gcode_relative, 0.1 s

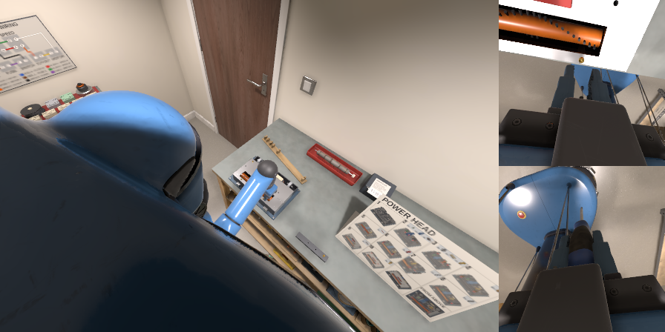R 139 -219 797, 0 0 -100, -9 -100 0, 30. L 388 251 946, 0 0 -100, -2 -100 0, 22. Base. Head 44 56. Camera 81 49 1728, 40 39 -83, 70 -72 0

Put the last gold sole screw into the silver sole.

T1 G91 G1 X0.0 Y0.0 Z0.0 A0.0 B0.0 C0.0 S0.1
T2 G91 G1 X-0.4 Y-11.5 Z1.0 A0.5 B-0.5 C-0.5 S21.9
